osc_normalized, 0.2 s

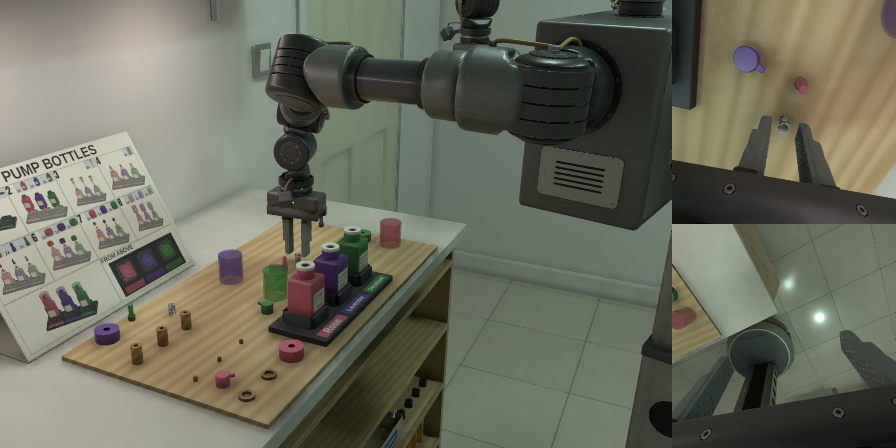R 489 -311 298, 0 0 -100, 0 -100 0, 110. L 602 156 41, 0 0 -100, 96 26 0, 26. Base. Camera -285 1118 595, 59 -72 -36, -77 -63 0

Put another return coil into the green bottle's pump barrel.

[0.000, 0.000, 0.000, 0.000, 0.000, 0.000, -1.00, -0.001, -0.005, -0.027, 0.000, 0.000, 0.000, 0.54, 0.000, 0.000, 0.000]
